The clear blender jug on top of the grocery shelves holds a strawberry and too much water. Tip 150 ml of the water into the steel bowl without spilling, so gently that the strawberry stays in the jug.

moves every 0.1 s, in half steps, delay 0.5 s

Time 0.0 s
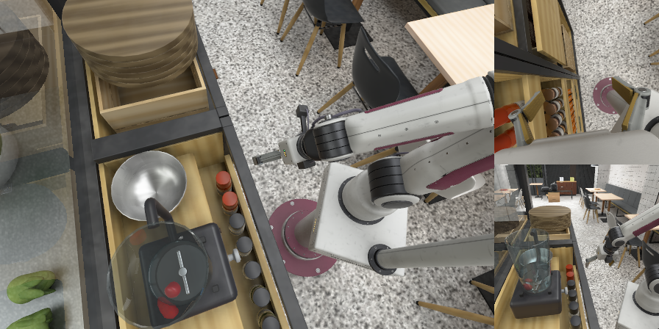C567 R530672333477592533592510538144

hold
R500498500
R502494498500498502500
R506480494502496504500
R512462488504490508500
R520440480506484512500
R526422472508478516500
R531412469510472518500
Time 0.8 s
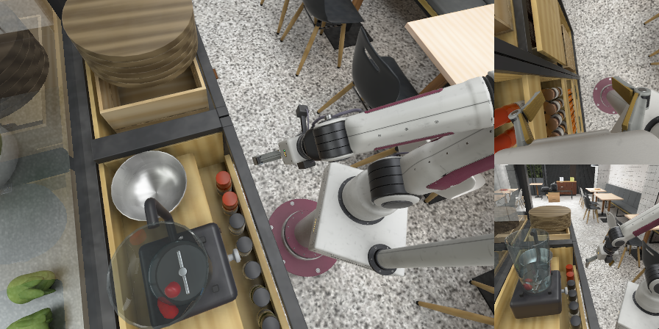C567 R530672333477592533592510538144

R531408467512468518500
R525410466514466520500
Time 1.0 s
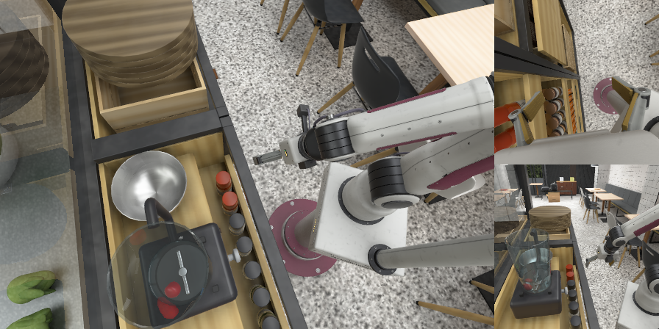C567 R531671332475591532591511539144

R517414468516466520500
R505418468518466520500
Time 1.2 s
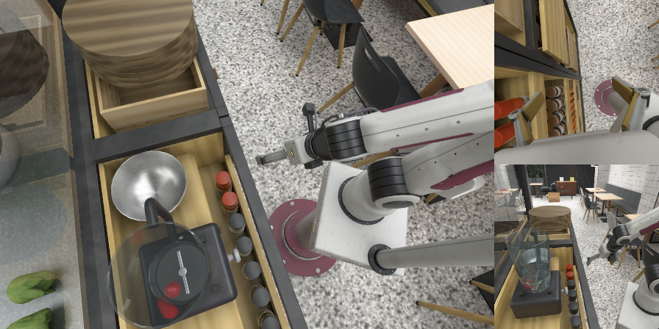C567 R532666331471590533589513543144

R491420468518468518500
R475420464518468518500
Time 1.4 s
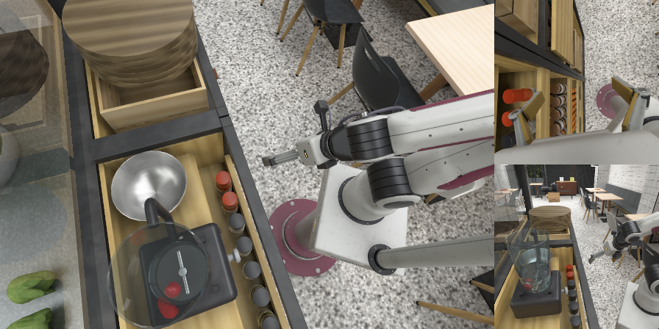C567 R535658328463587533584517551144

R461420459520468520500
R449422451520468520500
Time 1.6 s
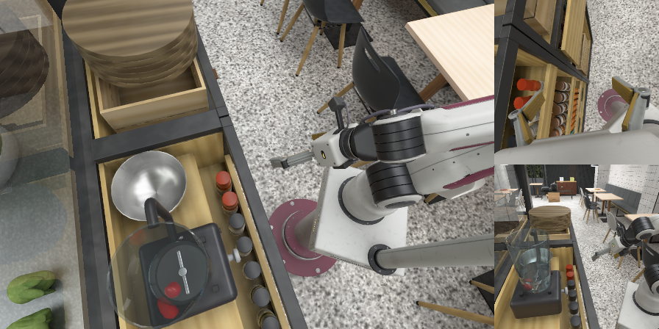C567 R538649325454583532577520561144

R439426443520470520500
R433430431520472518500
